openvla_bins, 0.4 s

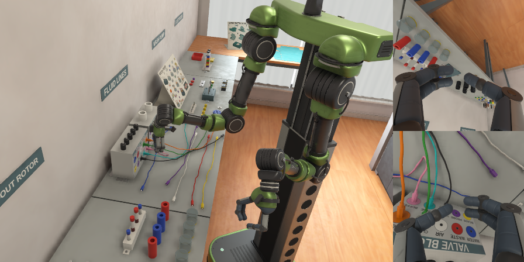R -198 93 1565, -13 89 43, 37 45 -81, 18, tips 0 -18 130, 12 17 131, -12 17 131. L 159 310 1048, -51 78 35, 50 61 -62, 17, tips 0 18 129, 12 -16 130, -12 -16 130. Base. Camera 1895, 7 -85 -53

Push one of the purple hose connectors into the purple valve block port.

157 181 103 141 48 89 36 128 128 128 128 128 128 128 128 128 128 128 128 128 128 128 36 128 128 128 128 128 128 128 128 128 128 128 128
